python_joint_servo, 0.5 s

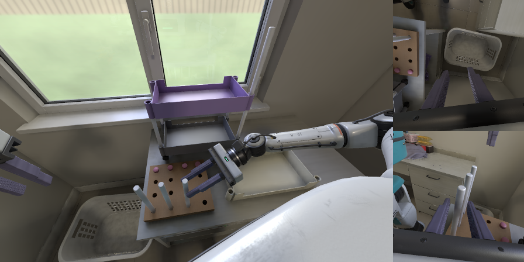R joints 60 74 -95 122 -30 32 79, 320 -86 948, 2 93 -37, 100 -2 0, 39. L joints 98 59 -85 108 95 -95 -130, 452 280 1044, 9 -2 -100, -1 100 -2, 44. Torso joints 399. Base. Head -25 44. Camera 145 -35 1372, 65 -31 -69, -42 -91 0
right.servo_j([1.053, 1.296, -1.660, 2.129, -0.519, 0.566, 1.387])
right.gripper.move(0.039)
left.servo_j([1.711, 1.037, -1.491, 1.890, 1.649, -1.666, -2.271])
left.gripper.move(0.044)
torso.move(0.399)
base.move(0.000, 0.000, 0.000)
head.move(-0.438, 0.767)

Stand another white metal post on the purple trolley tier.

right.servo_j([1.088, 1.243, -1.729, 2.125, -0.498, 0.503, 1.364])
right.gripper.move(0.000)
left.servo_j([1.710, 1.037, -1.492, 1.890, 1.649, -1.665, -2.271])
